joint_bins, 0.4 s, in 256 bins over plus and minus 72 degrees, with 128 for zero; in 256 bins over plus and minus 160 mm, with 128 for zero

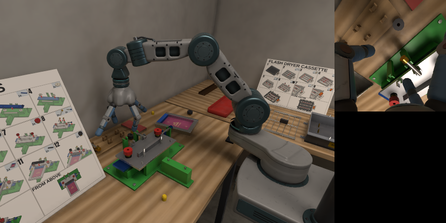R joints 18 -46 37 70 -4 75 -149, 624 169 126, -4 0 -100, -100 0 4, 84, tips 0 -52 157, 124 0 138, 0 51 158, -124 0 138. Torso joints 586. Base. Camera 78 683 551, 50 -75 -44, -82 -57 5

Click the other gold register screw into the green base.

97 158 158 83 145 137 113 140 128 126 128 128 128 128 128 129 128 128 128 128 128 128 128 128
